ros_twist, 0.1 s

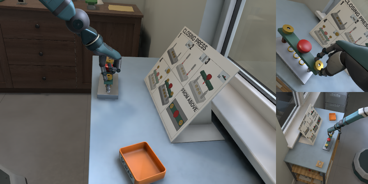R 631 -133 97, 0 0 -100, 97 -25 0, 6, tips -1 29 124, 31 57 126, 7 44 71. Camera 287 -837 502, 49 71 -51, 85 -51 10

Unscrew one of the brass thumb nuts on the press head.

twist: {linear: {x: 0.000, y: 0.000, z: 0.000}, angular: {x: 0.00, y: 0.00, z: 0.00}}
gripper: {position: 0.012}
thumb: {thumb_x: 0.032, thumb_y: -0.042, thumb_z: 0.002}
index: {index_x: -0.033, index_y: 0.027, index_z: 0.001}
middle: {middle_x: 0.000, middle_y: 0.000, middle_z: 0.000}
